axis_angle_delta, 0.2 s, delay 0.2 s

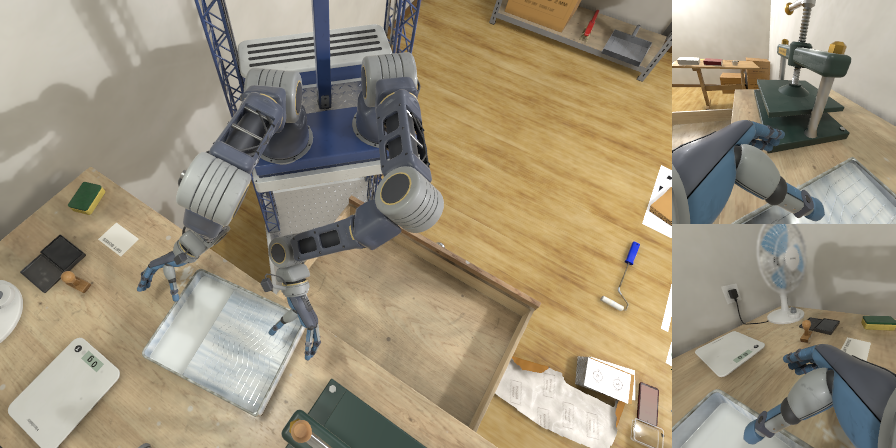R 513 -498 251, 73 -33 -60, -47 -88 -9, 81, tips 13 -10 103, 18 89 104, 3 89 105, -10 89 102. L 699 -190 258, 57 -57 -60, -66 -75 9, 81, tips 13 11 103, 18 -89 104, 3 -89 105, -11 -89 102. Camera 952 -121 1240, -48 8 -87, 18 98 -1

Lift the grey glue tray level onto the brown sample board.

right position: -2.3 -1.4 4.4; thumb: 0.0 0.0 0.0; index: 0.0 0.0 0.0; middle: 0.0 0.0 0.0; ring: 0.0 0.0 0.0
left position: -2.6 2.7 4.2; rotation: 0.22 -0.32 0.92 0.1; thumb: 0.1 0.0 0.0; index: 0.0 0.0 0.0; middle: 0.0 0.0 0.0; ring: 0.0 0.0 0.0
